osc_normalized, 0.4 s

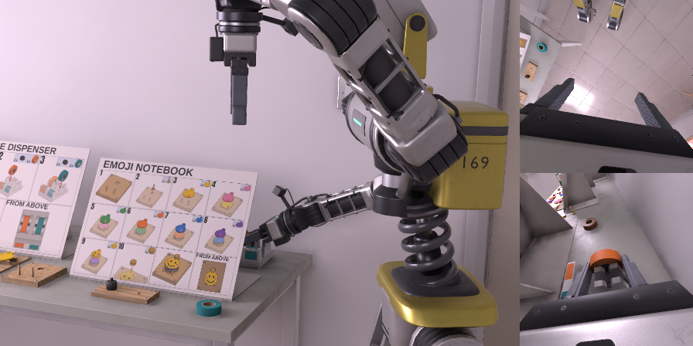R 273 -670 812, 83 -34 -44, -38 -92 -2, 52. L 321 117 1242, 0 0 -100, 0 100 0, 110. Base. Camera 361 1376 1400, -6 -98 -20, -100 6 2

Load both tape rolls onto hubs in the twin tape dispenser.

[0.000, 0.000, 0.000, 0.011, 0.001, -0.001, -0.15, 0.000, 0.000, 0.000, 0.000, 0.000, 0.000, -1.00, 0.000, 0.000, 0.000]
